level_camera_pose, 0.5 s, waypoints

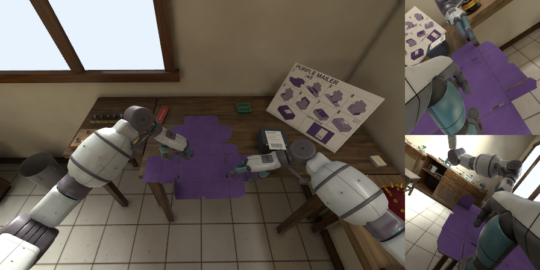R 163 675 357, -45 89 0, -89 -45 -1, 51, tips 22 6 153, 22 99 149, 8 55 93. L -110 644 430, -3 100 0, -100 -3 -3, 19, tips 25 -31 134, 25 -86 135, 8 -55 93. Base. Head 0 49. Camera 728, 0 75 66, 100 0 0
R541669339455589500411455499051t500500500i500500500m500500500 L473661358497600500400497497019t500500500i500500500m500500500 B500500500 E500500

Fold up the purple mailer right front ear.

R544672334443582499418443499026t503520480i503488486 L472661358498600500400498497019t500500499
